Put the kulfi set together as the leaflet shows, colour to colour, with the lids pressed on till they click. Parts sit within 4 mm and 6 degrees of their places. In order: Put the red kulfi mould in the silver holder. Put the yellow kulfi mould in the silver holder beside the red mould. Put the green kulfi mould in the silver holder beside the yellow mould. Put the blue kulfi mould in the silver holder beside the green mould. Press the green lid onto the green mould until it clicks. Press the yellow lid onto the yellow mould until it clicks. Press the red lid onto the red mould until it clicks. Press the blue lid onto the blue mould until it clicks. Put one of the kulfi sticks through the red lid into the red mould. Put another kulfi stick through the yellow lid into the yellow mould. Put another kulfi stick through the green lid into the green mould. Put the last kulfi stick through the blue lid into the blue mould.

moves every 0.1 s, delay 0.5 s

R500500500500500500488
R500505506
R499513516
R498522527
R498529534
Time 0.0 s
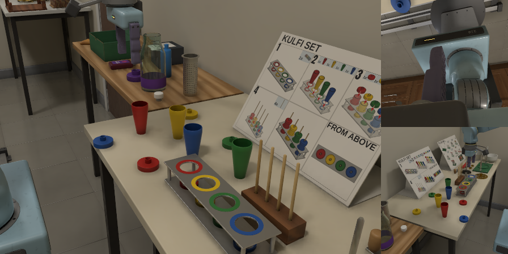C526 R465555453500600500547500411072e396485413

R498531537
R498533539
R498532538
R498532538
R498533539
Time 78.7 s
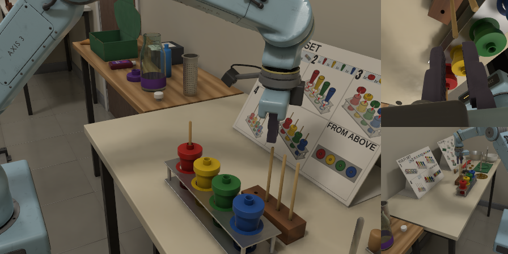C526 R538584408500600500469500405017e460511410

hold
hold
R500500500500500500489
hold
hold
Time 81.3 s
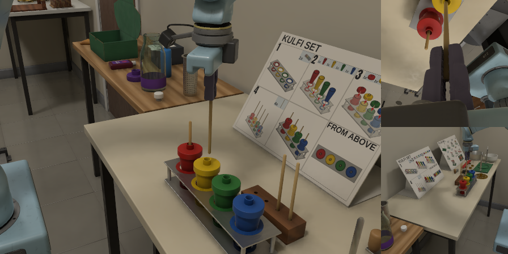C526 R509565415500600500469500405005e431493413

R501511500
R500514500
R500520500
R500527500
R500534500
R500537500
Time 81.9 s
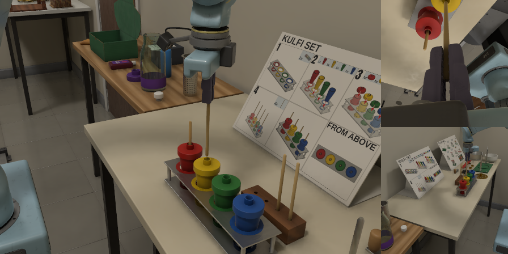C526 R509567415500600500469500405005e431493413

R500534500
R500527500
R500516500
R499510500
hold
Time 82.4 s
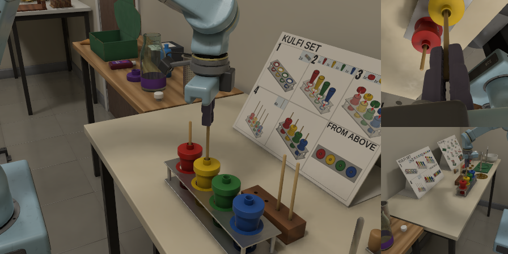C526 R509582415500600500469500405005e436496413

hold
hold
R500501500500500500508
hold
hold
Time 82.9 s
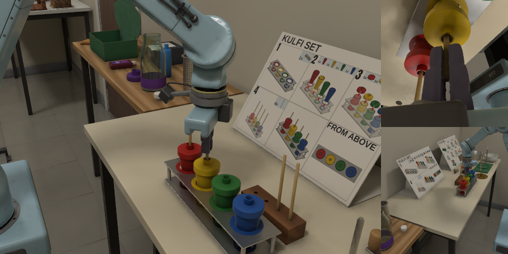C526 R509593415500600500469500405005e440497414

hold
hold
hold
R501495501
R501489503
R501479502
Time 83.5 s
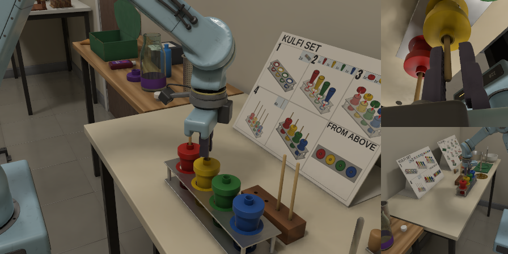C526 R509593415500600500469500405014e440497414

R503472500500500500503
R515471494500500500503
R529475488
R541485483
R547494480
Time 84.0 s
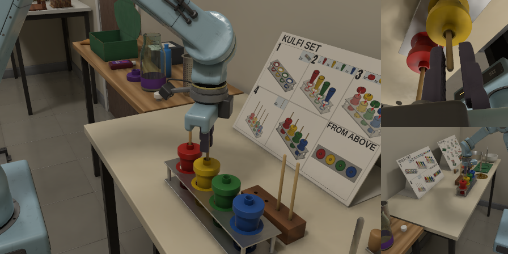C526 R509588416500600500469500405014e438496414

R550499480
R548500480
R535506485
R522512491
R511509496
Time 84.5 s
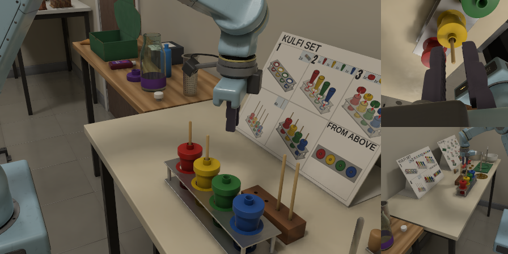C526 R526577410500600500469500405017e448502412

hold
hold
hold
R501509497
R501518493
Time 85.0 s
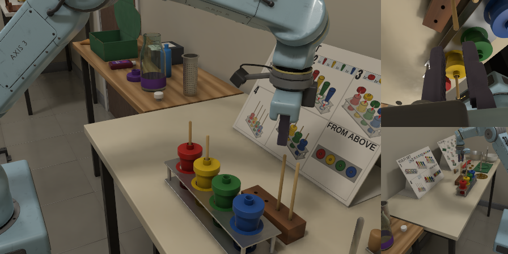C526 R542580403500600500469500405017e462514409

R500527493
R499527496
R499521498
R500514499
R500507499
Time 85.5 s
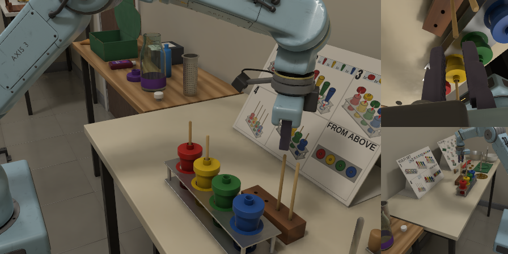C526 R543584401500600500469500405017e463515408

hold
hold
R500499500500500500489
hold
hold
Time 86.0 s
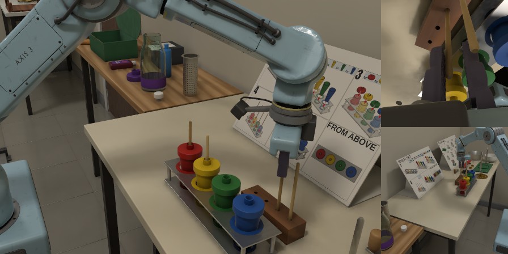C526 R542594400500600500469500405017e465517407

hold
hold
hold
R500496500500500500497
R500490500
R500481500
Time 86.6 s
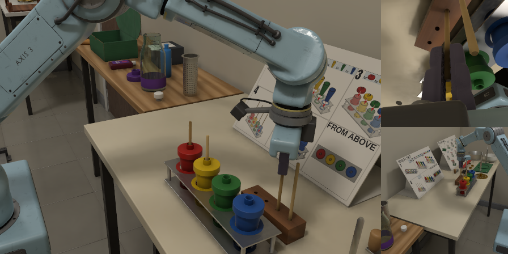C526 R542594400500600500469500405006e465517407

R499472500
R495464501
R489459501
R476463500
R465469500
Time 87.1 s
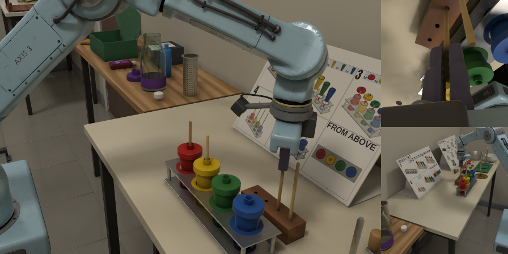C526 R542589400500600500469500405005e464516407

R458473500
R458479500
R467491500
R479501500
R491504500
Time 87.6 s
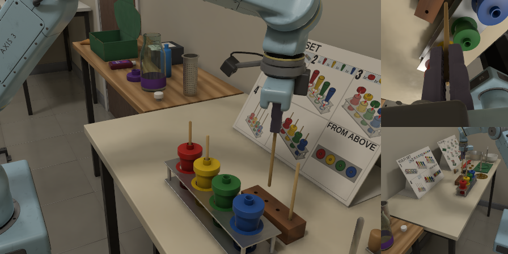C526 R533570400500600500469500405005e452505408

R497502500
hold
hold
R500503499
R500507499
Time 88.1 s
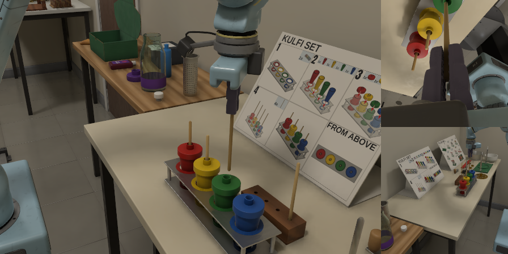C526 R518565400500600500469500405005e439497408

R500511500
R500514500e503502497
R500521500e505503496
R500527500
R500534500
R500537500
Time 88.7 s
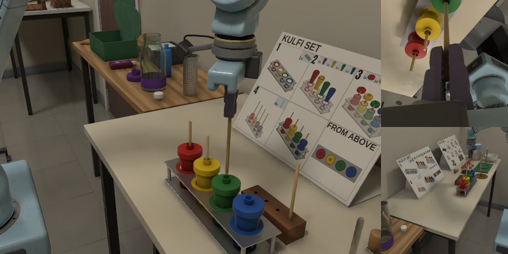C526 R517567400500600500469500405005e438496408

R500534500
R500526500
R500517500
R500509500
R500503500
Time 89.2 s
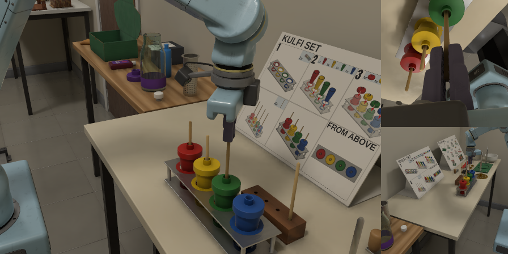C526 R517580400500600500469500405005e442498407

hold
hold
R500500500499501500508
hold
R500500501500500500500
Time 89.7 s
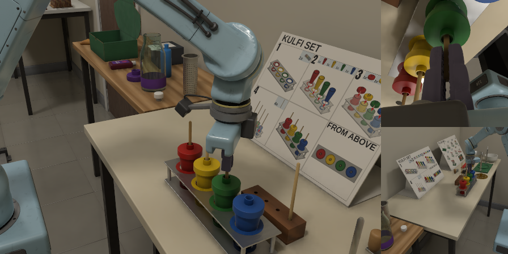C526 R517592400500600500469500405005e446501407

R500500500
hold
hold
R500495501
R501489503
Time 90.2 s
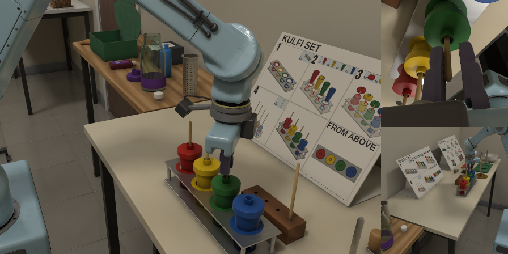C526 R517592400500600499469499405014e446501407

R501480502
R502473500500500500503
R513473498
R527479496
R538491494
R544499492
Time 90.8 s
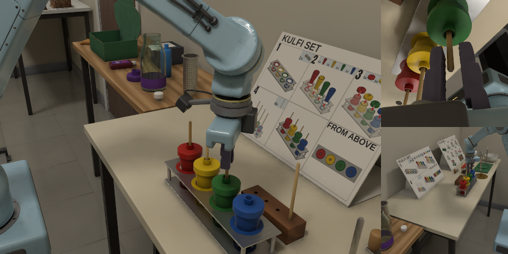C526 R518589401500600500469500405014e446501408

R544503492
R539504493
R529503496
R519502498
R508500498
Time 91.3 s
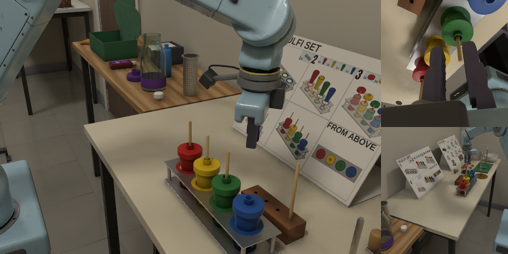C526 R530578399500600499469499405017e450504407

R502500499
hold
hold
R500509497500499500500
R501518493
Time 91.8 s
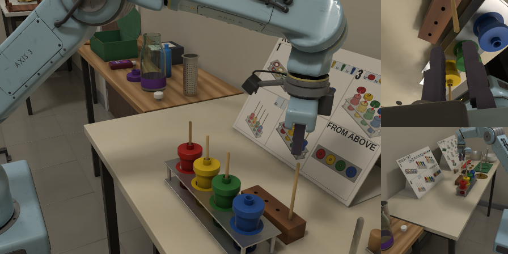C526 R547580396500600500469499405017e466518405

R501526493
R499528496
R499522498
R499514498
hold
R500502500
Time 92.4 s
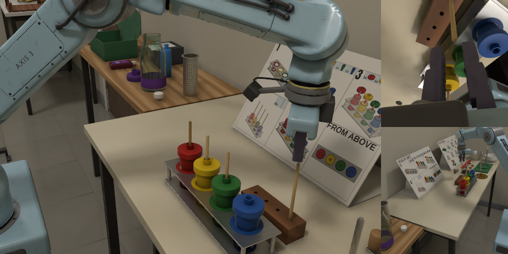C526 R547585394500600500470499405017e468520404

hold
R500500500500500500489
hold
hold
hold
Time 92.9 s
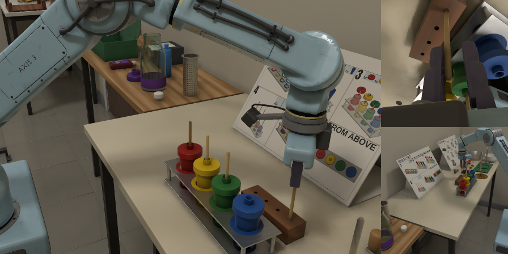C526 R546594393500600500470500405017e468521403

hold
hold
R500500500500500500497
hold
hold
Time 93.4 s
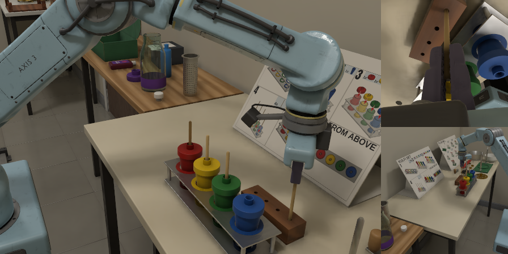C526 R547594393500600500470500405005e469521403

hold
hold
R500496500
R500490500
R500480500
R500472500
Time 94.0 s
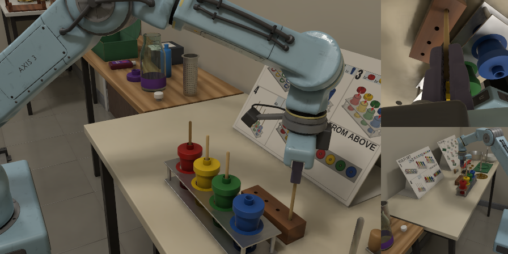C526 R547594393500600500470500405005e469521403

R497463499
R492458497
R483459493
R473463489
R464471486
R462482485
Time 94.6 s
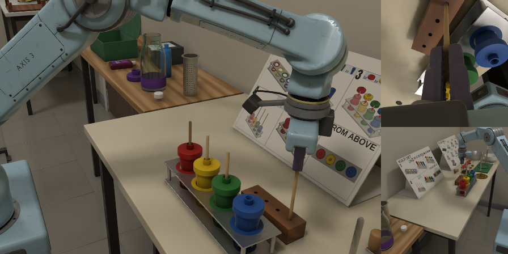C526 R546584393500600500469500405005e466518403

R469495487
R480504492
R491506497
R497502499
hold
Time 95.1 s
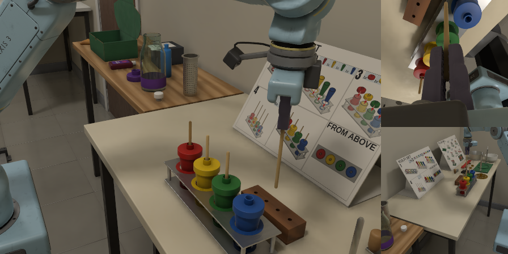C526 R533564388500600500469500405005e451505402

hold
R501504499500501500500
R501508499
R500512499
R500514500
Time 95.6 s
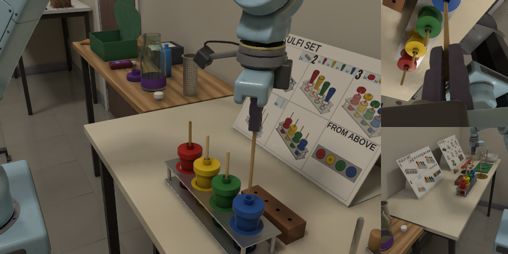C526 R525565385500600500470500405005e446502402

R500520500
R500527500
R500534500
R500538500
R500534500
R500526500
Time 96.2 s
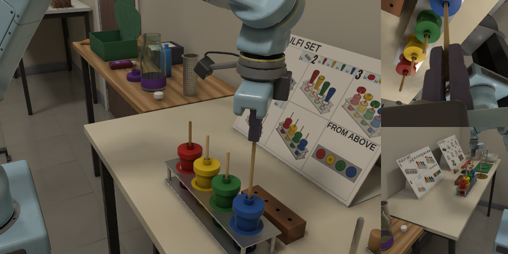C526 R526571384500600500469500405005e448503401

R500517500
R500509500
R500503500
hold
hold
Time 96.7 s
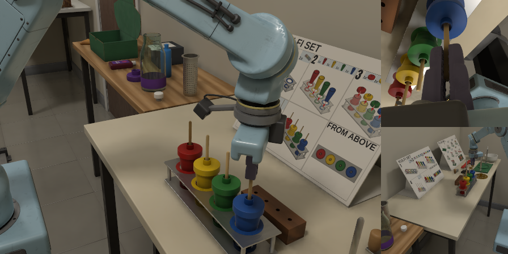C526 R525589384500600500469500405005e453506401

R500501500500500500508
hold
hold
hold
hold
hold
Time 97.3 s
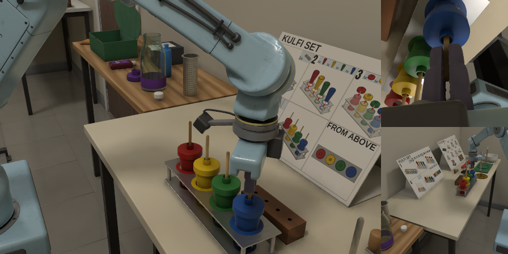C526 R525592384500600500469500405005e453507401

R500495502
R501489503
R501479502
R499471500500500500540
R494463500500500500540
R488459501500500500540
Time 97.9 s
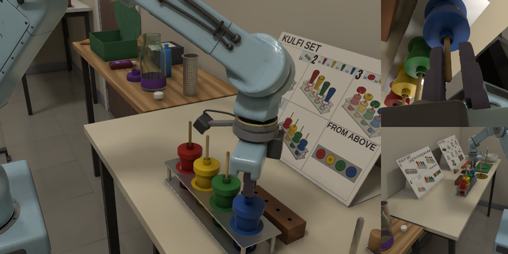C526 R525593384500600500469500405014e454507401

R482459501500500500540
R479464501500500501534
R483475501
R489484500
R496493500
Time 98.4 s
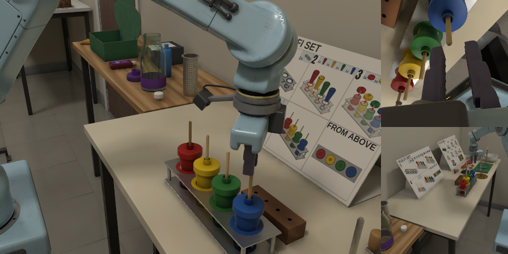C526 R525580385500600500469500405025e449503402

hold
hold
hold
hold
hold
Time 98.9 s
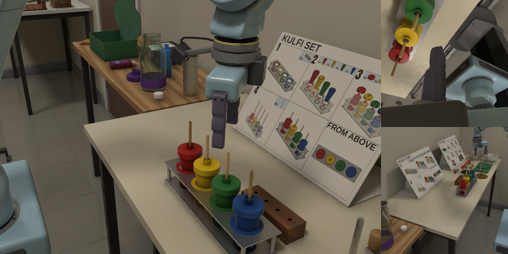C526 R516563385500600499469499405072e438496403

hold
hold
hold
hold
hold
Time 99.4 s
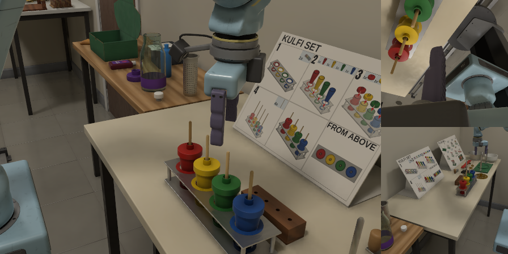C526 R516563385499600499469499405072e438496403

hold
hold
hold
hold
hold
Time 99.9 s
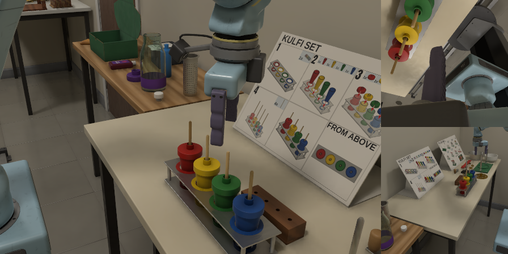C526 R516563385499600499469499405072e438496403

done
